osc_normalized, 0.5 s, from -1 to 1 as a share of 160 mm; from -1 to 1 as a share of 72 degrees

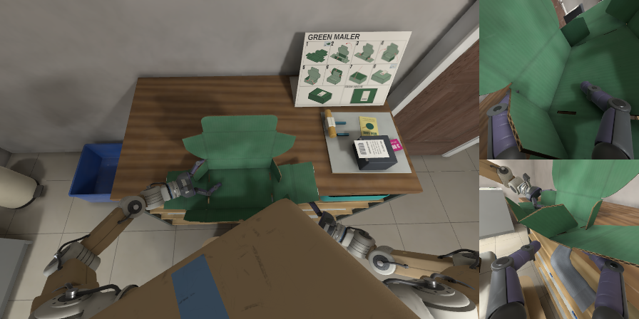R 279 -180 25, 54 82 -19, 84 -55 1, 63, tips 0 -39 146, 0 41 146. L 419 106 32, 43 -87 -23, -84 -29 -46, 84, tips 0 43 145, 0 -57 145. Base. Camera 118 21 810, 42 -2 -91, -2 -100 0

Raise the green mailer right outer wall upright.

[-0.045, 0.169, 0.059, -0.182, -0.181, 0.127, 0.25, 0.000, 0.000, 0.000, 0.000, -0.018, -0.001, -0.004, 0.004, -0.007, 0.000, 0.000, 0.000, -0.30, 0.000, 0.000, 0.000, 0.000, 0.000, 0.000, 0.000, 0.000, 0.000]
